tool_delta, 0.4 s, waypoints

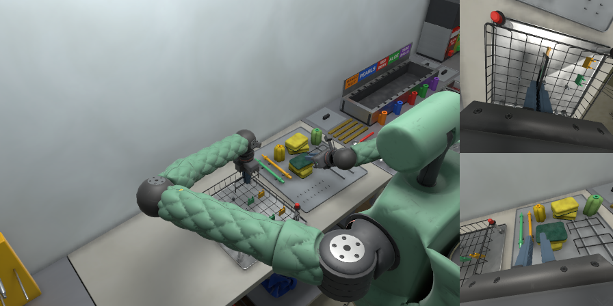R 273 1200 1327, -52 52 68, 80 0 60, 16. L -4 1202 1204, 1 100 -2, 62 -2 -78, 3. Base. Camera 2171, -4 66 75, 100 6 0

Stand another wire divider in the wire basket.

R474612534499447501500 L425465530502500499497 B500500500
